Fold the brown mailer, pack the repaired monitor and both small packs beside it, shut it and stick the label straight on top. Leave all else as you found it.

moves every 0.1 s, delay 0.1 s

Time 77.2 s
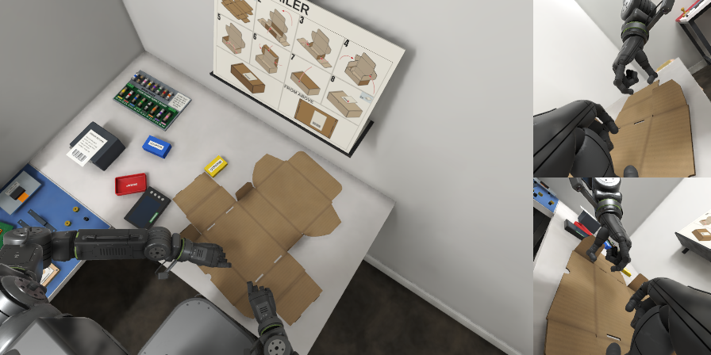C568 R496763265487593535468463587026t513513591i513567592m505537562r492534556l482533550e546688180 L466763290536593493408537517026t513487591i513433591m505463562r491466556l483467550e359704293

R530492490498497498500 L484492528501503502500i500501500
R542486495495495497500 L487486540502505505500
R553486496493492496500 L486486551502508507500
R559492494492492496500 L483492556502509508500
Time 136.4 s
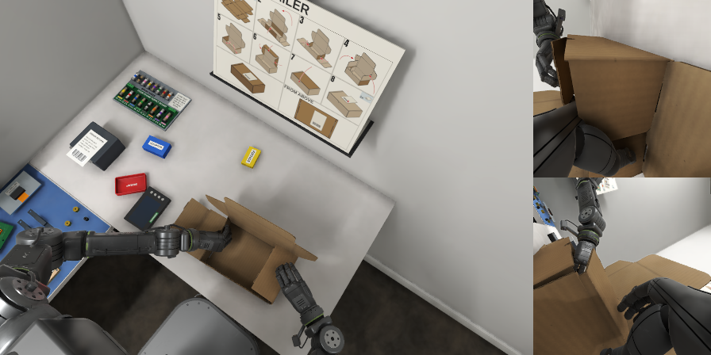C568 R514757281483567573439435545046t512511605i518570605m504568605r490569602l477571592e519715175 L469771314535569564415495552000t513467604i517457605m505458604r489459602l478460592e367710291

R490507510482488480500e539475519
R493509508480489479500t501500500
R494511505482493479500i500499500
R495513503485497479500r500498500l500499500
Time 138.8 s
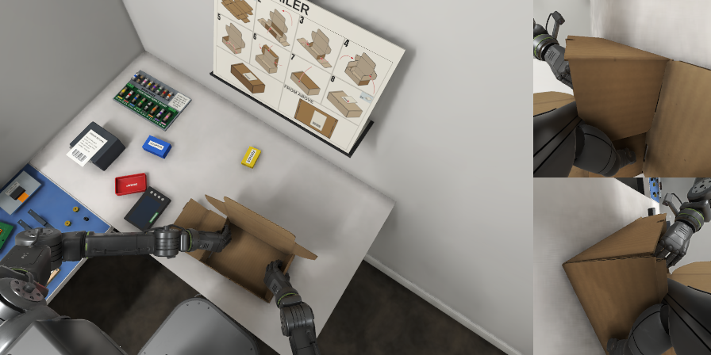C568 R513771283533580550415503552018t510523604i518554604m504554604r490553602l477555592e532706184 L469771314535569564415495552000t513467604i517457605m505458604r489459602l477460591e367710291

R504495500t504516495i500495498m500499500
R505495499t504523491i499490496m500496498
R505497498t503525490i499488496
R505498497t502523491i499485495m500493498r500498500l500498500
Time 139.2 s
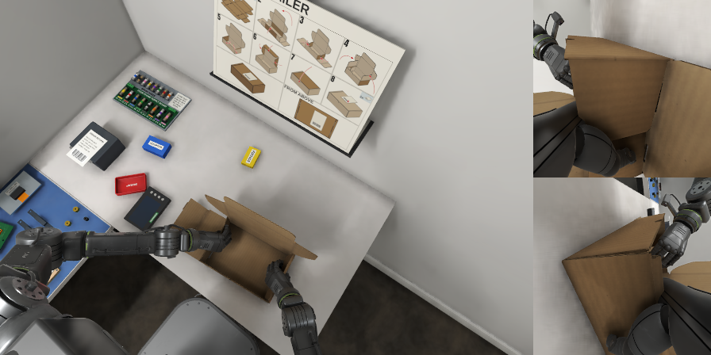C568 R514770283533579551415502552013t513528603i517554604m504553604r490553602l477555592e533705183 L469771314535569564415495552000t514466604i517457605m505458604r489459602l477460591e367710291

Rt500518493i500487496m500494499r500497500l500497500 Lt502470484r501504498
Rt501520492i500486496m500494499l500497500
Rt501523489i500487495m500495498
Rt501524489i499487495m500495498
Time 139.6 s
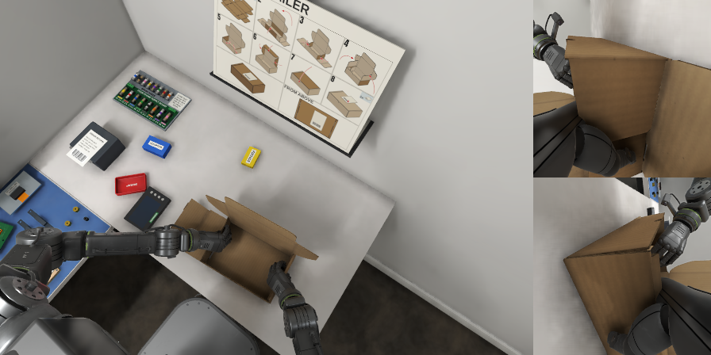C568 R515770283534579551415502552008t513530603i518550604m504550604r490551602l477552592e534705183 L469771314535569563415495552000t513467604i517457605m505458604r490459602l477460591e367710291

Rt501526487i499485494m500493497r500497500l500497500
Rm500493498r500496500
Rt501526487m500493498l500496500
Rt501527487i499487495m501493498r500496498
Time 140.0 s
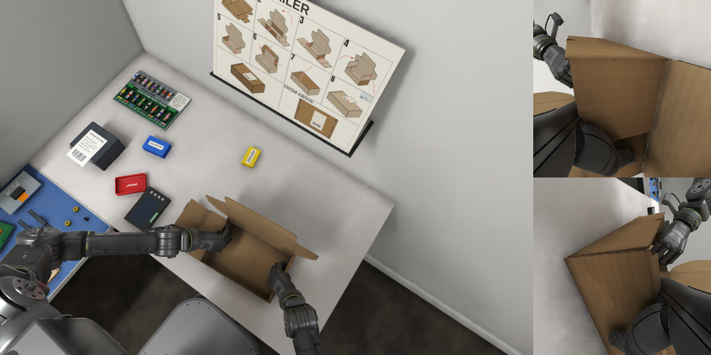C568 R515770283534579551415503552004t513531603i518547604m503548604r490548602l477549592e534705183 L469771314535569563415495552000t513467604i517457605m505458604r490459602l477460591e367710291

R499504499t499521491i499490497m501495499r500496498
R499510499t498517493i498493497m501496499r500497499
R499513499t497514494i498495498m500498499r500499500
R500513499t497513495i499496498m500499499
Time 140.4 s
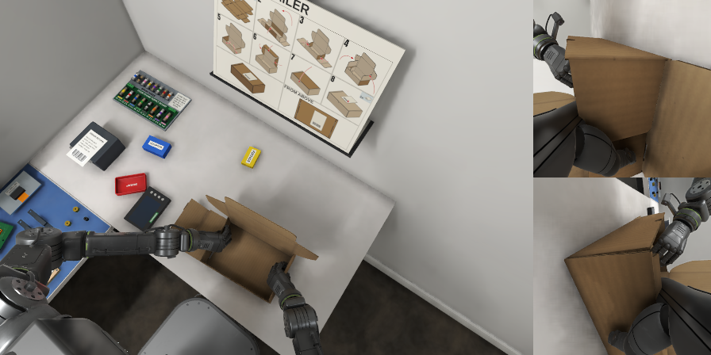C568 R515771283534579551415502553005t511530603i517546604m504547604r489547602l477547592e533705183 L469771314535569564415495552000t513467604i517457605m505458604r490459602l477460591e367710291

R500513499t503512496i500497499r501498500
Rt503511497i500498499
Rt503511497m499500500
R501512499t503510497
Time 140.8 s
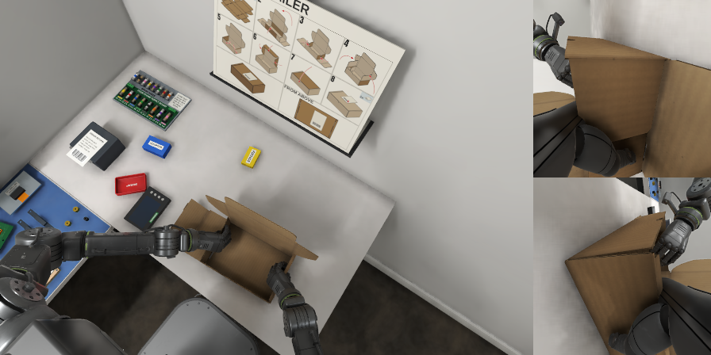C568 R515771283533580550415503553006t511528604i517546604m504547604r490547602l477547592e533705184 L469771314535569564415495552000t513467604i517457605m505458604r490459602l477460591e367710291

Rt501505499i500499500m500500501r500499500
R501512499t500501500i500500501m501500500r500501500
Rt500499500i500501500m501501500l500501500
R501512499t500499500i500502500m500502500r500502500l500502500
Rt500499499i500503500m500503500r500503500l500503500
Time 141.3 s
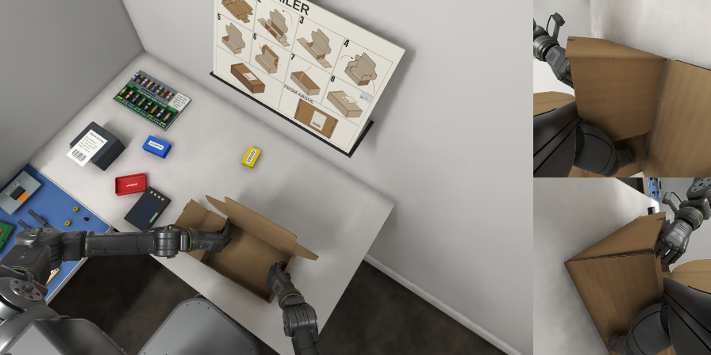C568 R515771283533581549415503553010t510525604i517547604m504548604r490548602l477548592e533705184 L469771314535569564415495552000t513467604i517457605m505458604r490459602l477460591e367710291

Rt500498499i500504500m500504500r500504500l500504500
Rt502495500i500507501m500508501r500507500l500508500
Rt502494500i500508501r500508500l500508500
Rt502495501m499506501r500507500l500508500
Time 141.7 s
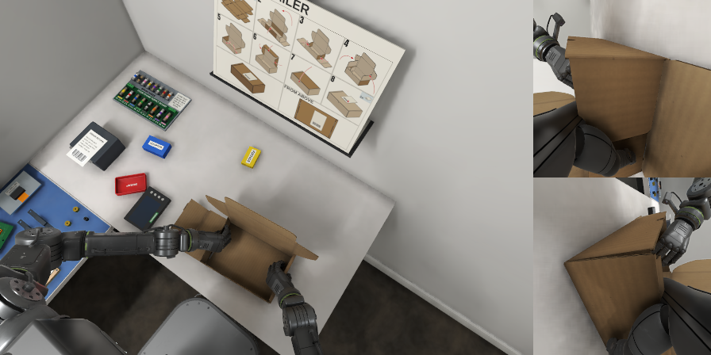C568 R514772283533581549415503553021t511521604i517554605m504555605r490555602l477556592e533705185 L469771314535569564415495552000t513467604i517457605m505458604r490459602l477460591e367710291

Rt501499500l500505500
Ri500502500
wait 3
R503512498
hold
R503513498
hold
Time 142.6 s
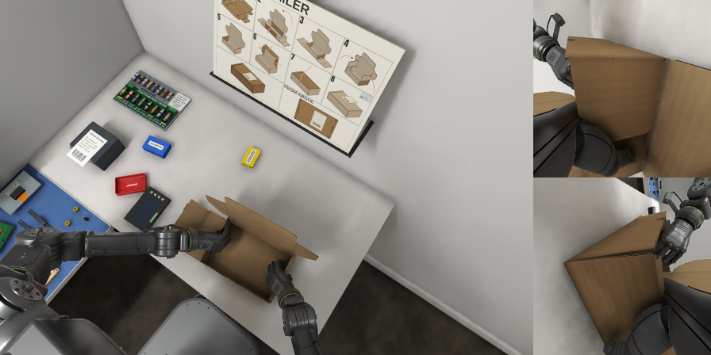C568 R514772283533581549415503553026t512520604i517558605m503558605r490559602l477560592e533705185 L469771314535569564415495552000t513467604i517457605m505458604r489459602l477460591e367710291

Rt500500501
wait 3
R502511498t500501500r500499500l500499500
R501504500504497499500t501504499m500499500r500496500l500495500
R500496501t501510498i500497500m500498500r500495500
R501494501t502519494i500491498m500495498l500496500
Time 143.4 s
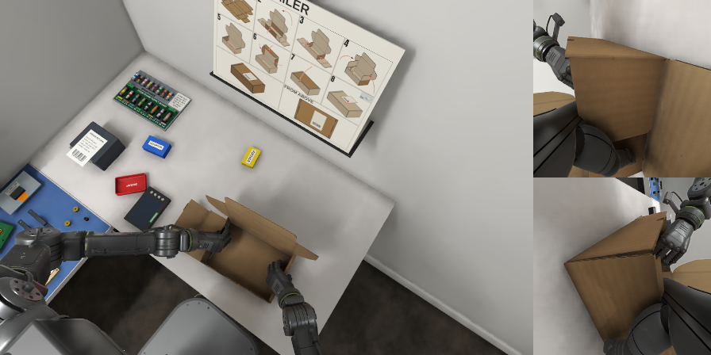C568 R514771283533581549415503552022t513523604i517558605m503558605r490555602l477557592e534705185 L469771314535569563415495552000t513467604i517457605m505458604r490459602l477460591e367710291

R502494500t502520493i500490497m500495498
R503496499503498500500t502524490i500489496m501494498
R502498498t502526487i499489496m501495498
Rt502525488i499490497m500494499r500499500l500499500
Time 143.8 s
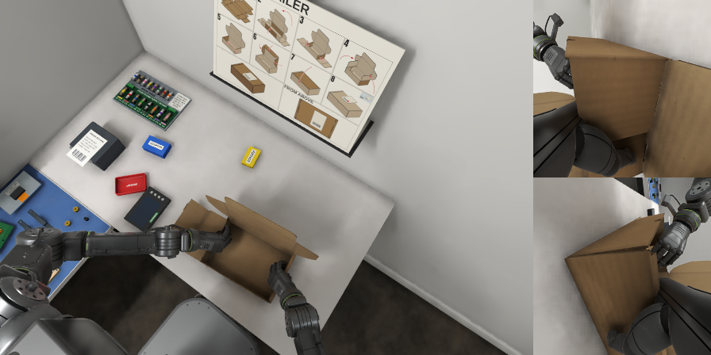C568 R516770283533579551414502551005t515532602i517549603m504551603r490554602l477555592e535704184 L469771314534569563415495552000t513467604i517457605m505458604r490459602l477460591e367710291

R500500499t502525488i500491497m500495499r500497500l500496500
Ri500490497r500496500
Rt501525487i500488496m500494498r500496500l500496500
Rt501526487m500493498r500496500l500497500
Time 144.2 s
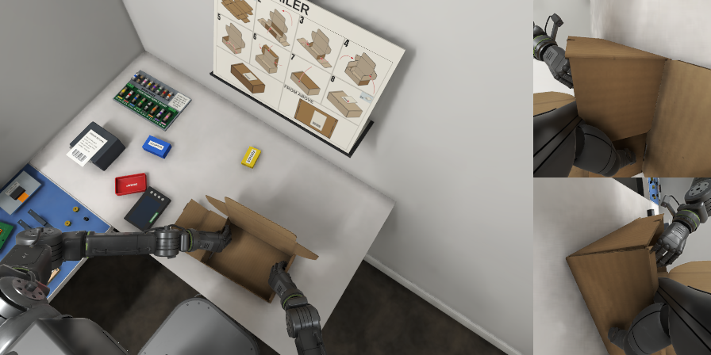C568 R516770283532580551414502551004t515533603i518549604m503550603r490550603l477551592e535703184 L469771314534569563415495552000t513467604i517457605m505458604r490459602l477460591e367710291

Rt501526486i499487495r500495498
Rr500495498
Rr500495498
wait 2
R500507500t500523489i500490497r501496499
R500512500t500520491i500492497m501495498r501497499
R500514499t499517492i501493498m501496498
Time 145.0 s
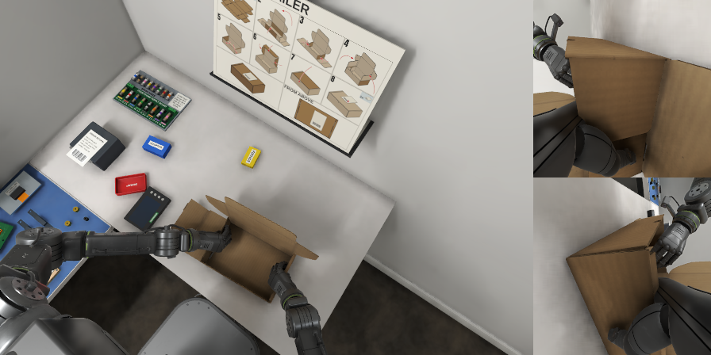C568 R516770283532579552414502550004t514532603i517548604m503549604r489549603l476549592e535703184 L469771314534569564415495552000t513467604i517457605m505458604r490459602l477460591e367710291

R500514499t501517493m500498499r500497499
R500514499t502516493i500495498
Rt502515494m500498500
Lt503470484r501505497
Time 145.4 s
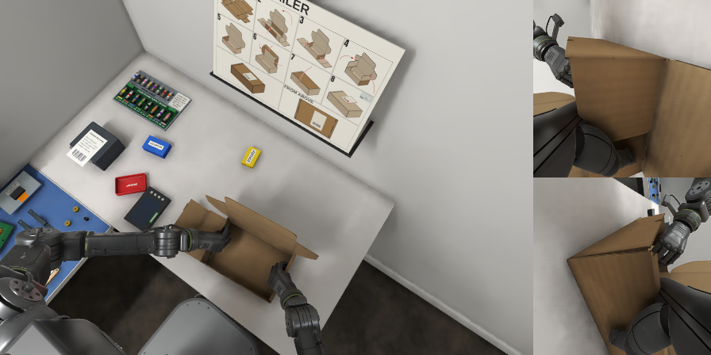C568 R516771283532580550414502551005t512531603i517548604m503549604r489549602l477549592e535704185 L469771314535569564415495552000t513467604i517457605m505458604r490459602l477460591e367710291

R501514499t502514495i500496499m500498500
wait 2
Rm500499499
Rt503514495
R501513500
hold
Rt501507498i500498499m500499500r500499500
Rt499500500i500501500m500500501r500500501
Rt500499500m500501500r500501500l500501500
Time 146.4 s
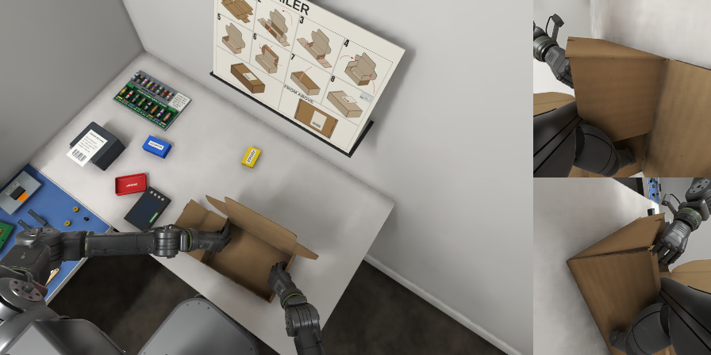C568 R515771283532581549414503551006t511530604i517549604m503549604r489549603l477549592e535704185 L469771314535569564415495552000t513467604i517457605m505458604r490459602l477460591e367710291

Rt500499500i500502500m500502500r500502500l500502500
Rt501499499i500502500m500503499r500503499l500503500
Rt500499499i500503500m500504500r500504500l500504500
Rt501495500i500505501m500505501r500508500l500507500
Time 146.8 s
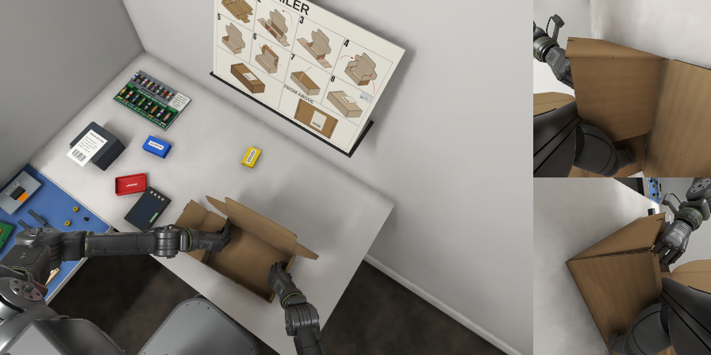C568 R515771283532581549414503551012t511527603i517551604m503552604r489551602l477552592e535704185 L469771314535569564415495552000t513467604i517457605m505458604r489459602l477460591e367710291

Rt501494501i500505501m500505501r500507500l500508500
R502511498i500505501
hold
hold
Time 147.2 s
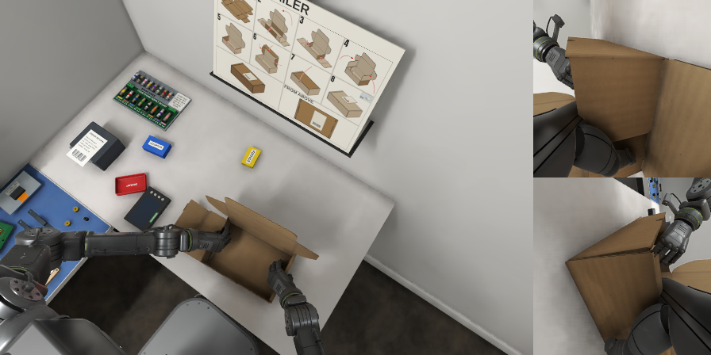C568 R515771283532581549414503551024t512521604i517557605m503557605r489558602l477560592e535704185 L469771314535569563415495552000t513467604i517457605m505458604r489459602l477460591e367710291

Rm500501500
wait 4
R502513498
R502515498
hold
hold
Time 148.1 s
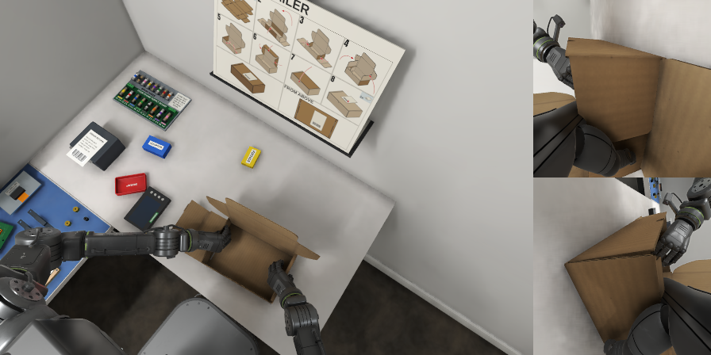C568 R515772283532581549414503551024t512521604i517557605m503558605r489558602l477560592e535704186 L469771313535569564415495552000t513467604i517458605m505457604r489458602l477459591e367710291

R502510498
R502508499
R501507499t501501500
hold
hold
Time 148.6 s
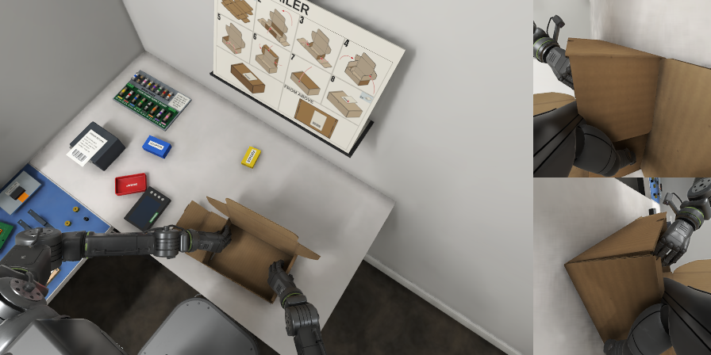C568 R515772283532581549414503551024t513521604i517557605m503558605r489558602l477560592e535704185 L469771313534569564415494552000t513467604i517458605m505457604r489458602l477459591e367710291

hold
Rt500497500i500503500m500503500r500503500l500503500
Rt500490500i500509500m500509500r500508500l500508500
Rt500482500i500514500m500514501r500513500l500513500
Rt500478499i500515500m500515500r500515500l501512500
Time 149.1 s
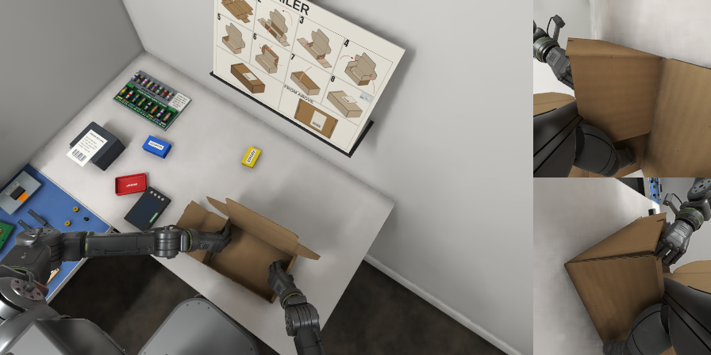C568 R515772283532581550414503551034t513516605i517563605m503563605r489563602l476565592e535704185 L469771313534569564415494552000t513467604i517458605m505457604r489458602l477459591e367710291

Rt500481498m500510500 Lt504470484i498518490l502502499
Rt500493499
R501508499504499500500t500503500i500502500l500502499
R499507499506499504500t500506501
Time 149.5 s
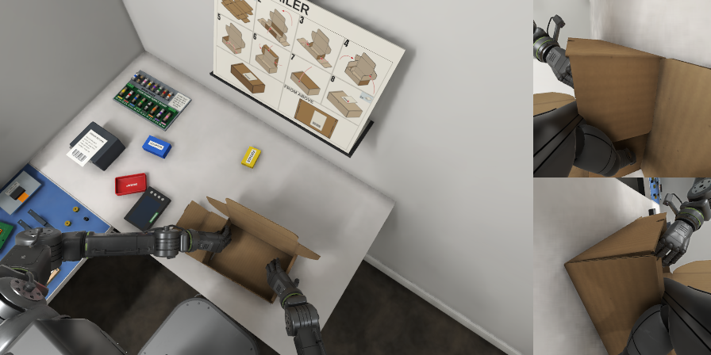C568 R515772283532581550414503551065t513497603i517575605m503575605r489576602l477575592e535704185 L469771313535569564415494552000t513467604i518458605m505457604r489458602l478459591e367710291

R497507500508498508500
R497506501509499510500
R498506501510500511500t500501500
R498505501510500511500t500501500
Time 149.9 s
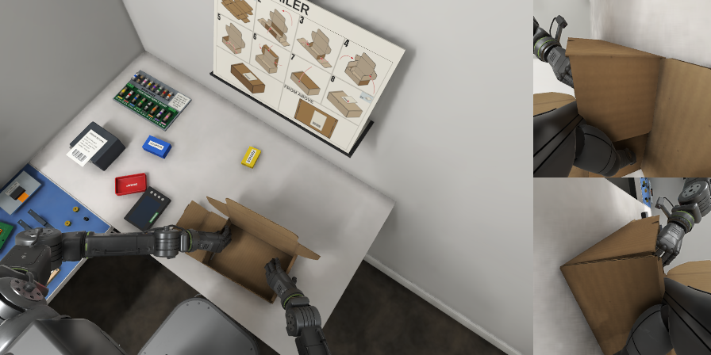C568 R514772284524581554414492550061t513502604i517576605m503575605r489576602l478574592e539700188 L469771313535569564415495552000t513467604i518458605m505457604r489458602l478459591e367710291

R495504502511499512500 Li498517491l500502499
R502502501498501501500t500501500e500500500 L502501501
hold
hold
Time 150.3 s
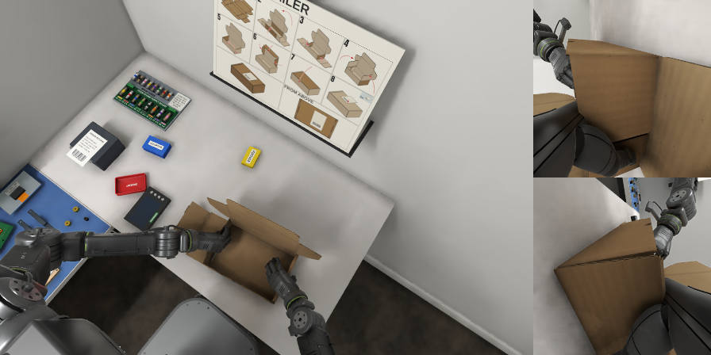C568 R515771284521580556413489548060t513503604i517576605m503575605r489576602l478574592e539699189 L469771313534569564415494552000t513467605i517458605m505457604r489458602l477459591e367710291

hold
hold
Rt500501500i500497500m500497500r500497500l499498500
Ri500491500m500491500r500492500l499493500
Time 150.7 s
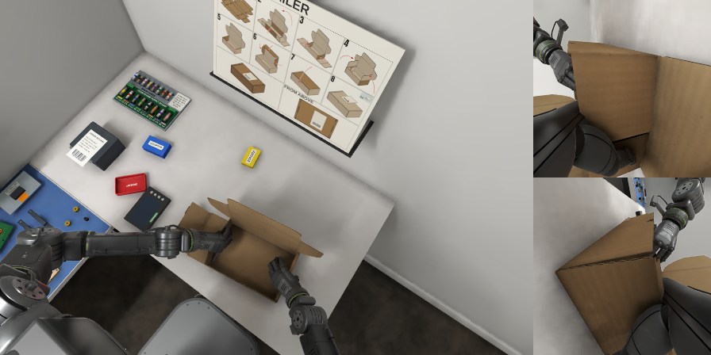C568 R516771284523581553414491550059t513503604i517576605m503575605r489576602l478574592e540699189 L469771313534569563415494552000t513467605i517458605m505457604r489458602l478459591e367710291

Ri500488500m500488500r500489500l499491500
Rt500505500i500499500m500501500r500495500l500499499
R496502499502500500500t500517500i500498500m500502500
Rt501529496i500494499m500500499
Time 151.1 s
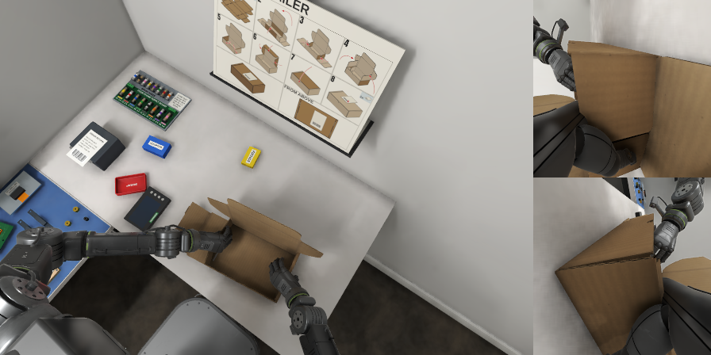C568 R516771284523581554414491550049t513506604i517568606m503569605r489567602l477567592e540699189 L469771313534569563415494552000t513467605i517458605m505457604r489458602l478459591e367710291

Rt502533492i500487498m500494498
Rt502524493m500494499
Rt503526491i500487497m500488499r500496500l500496500
Rt500494501i500505501m500498501r500495500
